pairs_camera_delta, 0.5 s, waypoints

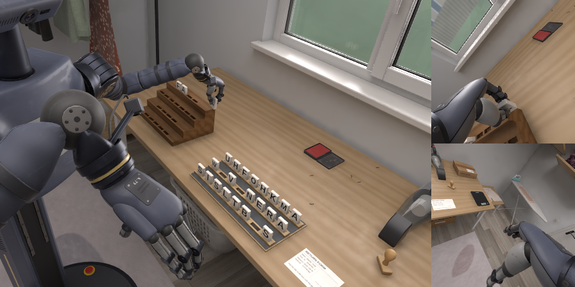R -83 150 508, -8 81 58, 93 27 -26, 96, tips 15 -12 123, 21 106 124, 4 106 125, -13 107 122, -28 104 102. L -7 -179 1431, -11 73 67, -81 33 -49, 7, tips 15 -35 124, 24 -57 125, 6 -58 125, -10 -43 56, -22 -41 51. Base. Camera 1646, 8 -81 -58

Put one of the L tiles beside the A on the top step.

R: position x=+0 y=+0 z=+0 | L: position x=-109 y=-90 z=+122 rotation rx=+2.4 ry=-2.0 rz=+2.6 grip=-7 thumb thumb_x=+1 thumb_y=-13 thumb_z=-4 index index_x=-2 index_y=+8 index_z=-3 middle middle_x=+0 middle_y=+6 middle_z=-3 ring ring_x=+0 ring_y=+0 ring_z=+0 little little_x=+1 little_y=+1 little_z=+1 | base forward=+0 left=+0 turn_left=+0.0
